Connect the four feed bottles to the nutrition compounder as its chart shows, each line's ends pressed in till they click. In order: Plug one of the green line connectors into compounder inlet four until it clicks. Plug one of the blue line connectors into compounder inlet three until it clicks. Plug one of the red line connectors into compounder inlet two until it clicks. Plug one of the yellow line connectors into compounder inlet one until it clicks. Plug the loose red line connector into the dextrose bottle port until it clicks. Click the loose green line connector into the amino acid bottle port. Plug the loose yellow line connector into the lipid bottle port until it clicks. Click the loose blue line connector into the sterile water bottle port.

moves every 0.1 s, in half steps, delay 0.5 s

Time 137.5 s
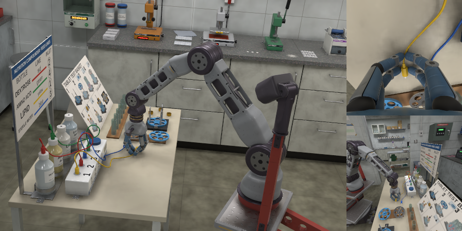C526 R471754693500600500404500529000t518494647i518509647m482516647r482485646e535632658

Rt500526483i500463475m500466479r500533480
Rt500525484i500464476m500466480r500533481
hold
hold
hold
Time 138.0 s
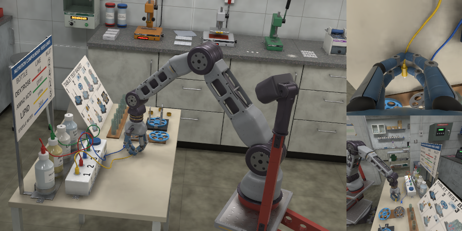C526 R471754693500600500404500529000t518497647i518508647m482513646r482487646e535632658

hold
R501494499
R501480499
R500452503494504505500
R497430503487508512500
R492414500478512518500
R480412491471514522500
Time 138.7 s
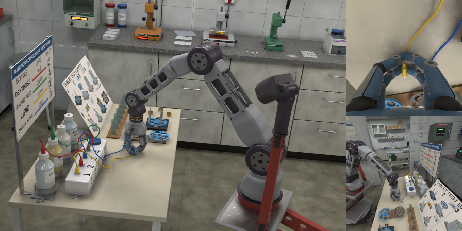C526 R471754693500600500404500529000t518497646i518507647m482513646r482488645e535632658

R468418483470516526500
R457424475468518527500
R453430467468516527500
R450432465468516527500
R449438466467516526500
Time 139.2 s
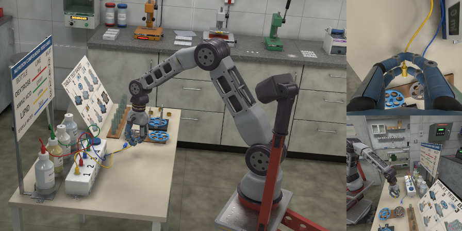C526 R470741693492599491406496534000t518497646i518507647m482512646r482488645e543627657

R447442467467516526500
R443450466468516527500
R439456464468516527500
R437464466468516527500
R436470467468516527500
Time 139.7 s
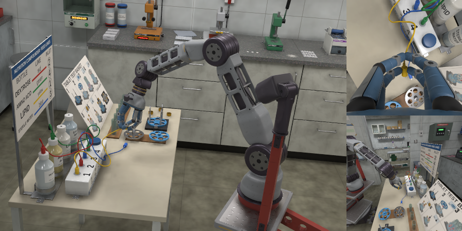C526 R459720685466588467415486551000t518497646i518507647m482512646r482488645e549623657

R433476470470518526500
R430482472468518525500
R429490477468516527500
R426500482468516527500r500532481
R425506488468516527500
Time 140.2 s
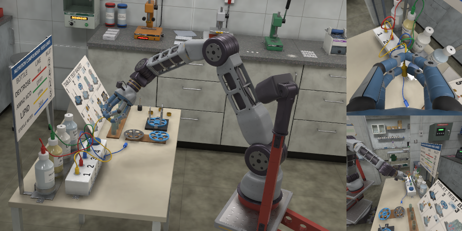C526 R443706675442565451427484567000t518497646i518507647m482513646r482488645e549623658

R424510489468516527500
R424512489470518526500
R427512489471516525500
R438510490480512519500
R451508494487508512500
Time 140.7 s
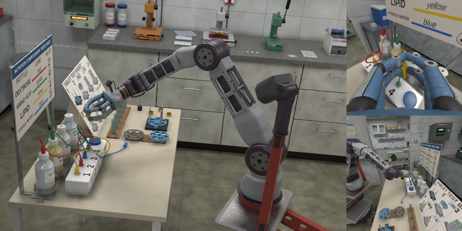C526 R423701668422534447441491580000t518497646i518507647m482513646r482488645e540630660

R468502498
R480504499
R492498500
hold
R500500500
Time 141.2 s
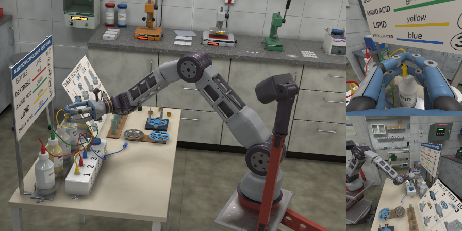C526 R404702666411503454454501589000t518497646i518507647m482512646r482488645e526643661

hold
hold
R500504500
R500506500
R500508500
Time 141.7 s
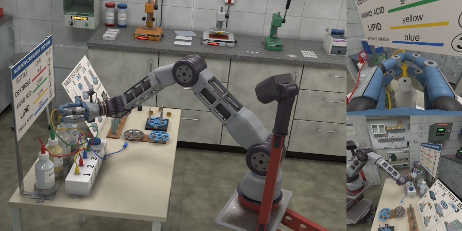C526 R399702666411500455455502589000t518497646i518507647m482513646r482488645e523646661

R500510500
R500512500
R500512500
R500514500
R500516500
hold
R500510500
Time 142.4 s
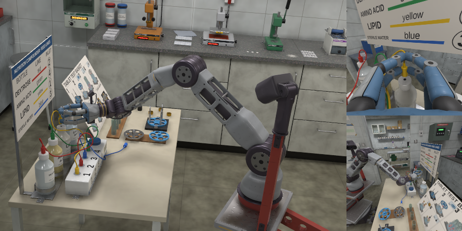C526 R399704666411500455455502589000t518497646i518507647m482513646r482488645e522647661

hold
hold
R500514500
R500520500
R500524500
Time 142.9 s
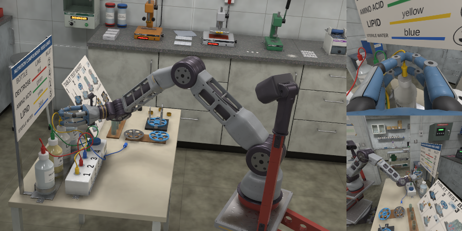C526 R399706666411499455455502589000t518497646i518507647m482512646r482488645e521648662

R500526500
R500520500
R499520499
hold
hold
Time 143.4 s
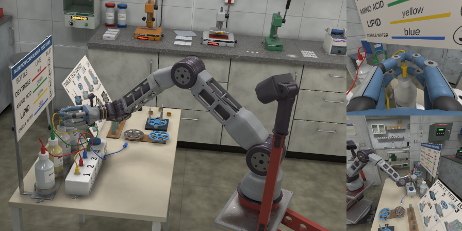C526 R399706666411499455455502589000t518497646i518507647m482512646r482488645e521649662

R499512499t500521487i500468480m500470483r500529484
R497506500t500506494i500485491m500484492r500515493
R497504500t500488499i500506498m500502499r500498499
R499504499t500482500i500514500m500508501r500492501
Ri500517501m500510501r500492501
Rm500509501r500492502
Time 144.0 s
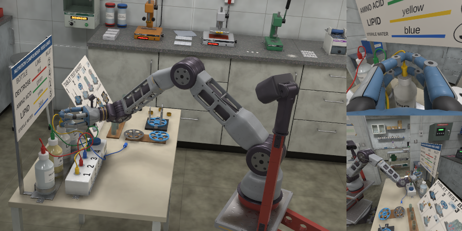C526 R399707666411499455455502589000t518497646i518507647m482512646r482488645e521649662

Ri500505501m500503501r500497501
hold
R501498501i500499500m500499500r500501500
R510498505
R521496511
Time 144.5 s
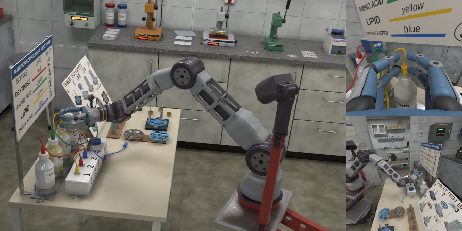C526 R399708666411500455455502589019t518481646i518517646m482518646r482481646e521649662

R540490520506496495500
R557484529516492488500
R570482533526484481500
R577486532535478476500
R584492528539478471500
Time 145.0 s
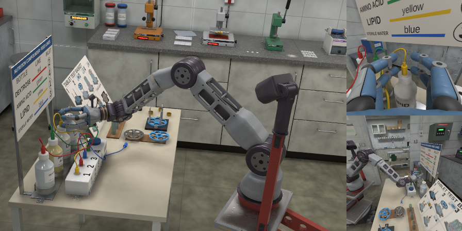C526 R400708666411500455455502589027t518479646i518521647m482521647r482479647e521649662

R586498524539478471500
R586504521539476471500
R586508521541476470500
R584508520541476470500
R583512521541476470500
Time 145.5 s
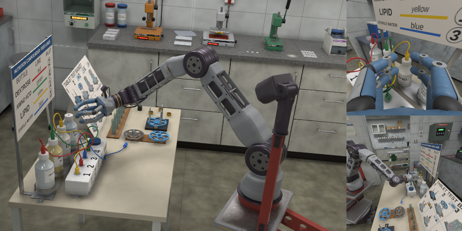C526 R417705674418523447444491583026t518479646i518521646m482521647r482479647e532638665

R574522529542476469500
R561536536542476469500
R542552545542476469500
R530562552542476469500
R520570556539476469500
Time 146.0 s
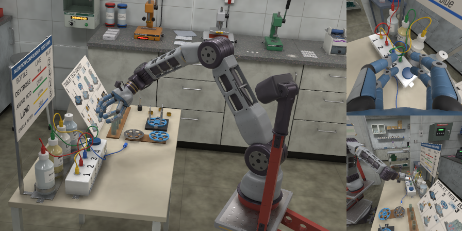C526 R441707679440561448425481564026t518479646i518521646m482521647r482479647e545627663

R515574554541476470500
R513580543541476470500
R509584530539478471500
R504582516533482477500
R500572503525486482500
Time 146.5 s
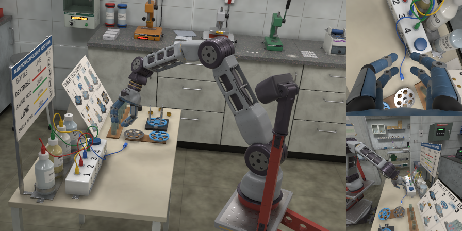C526 R455720691470590467409484539026t518479646i518521646m482521647r482479647e545627661

R499550496514492489500
R497530497
hold
R500504500
hold
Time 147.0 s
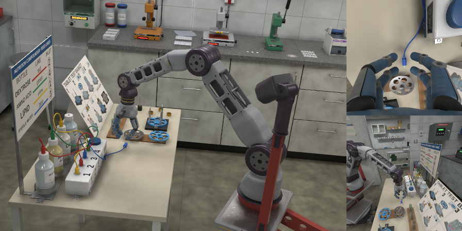C526 R459741701497600495402498518026t518479646i518521646m482521647r482479647e534635662

hold
hold
R499514501503502500500
R499528501
R499534499
R500528500t500501500i500499500m500498500r500502500
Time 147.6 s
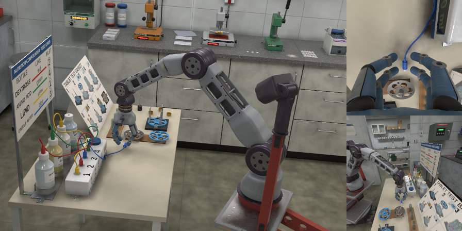C526 R459747700500600499401500515026t518479646i518521646m482521647r482479647e530638661

R500522500t500504500i500495500m500495500r500505500
R501514501m500495500r500505500
R500508500t500504500i500495500m500495500r500506500
Rt500504500i500495500m500495500r500505500
Rt500504500i500495500m500495500r500505500
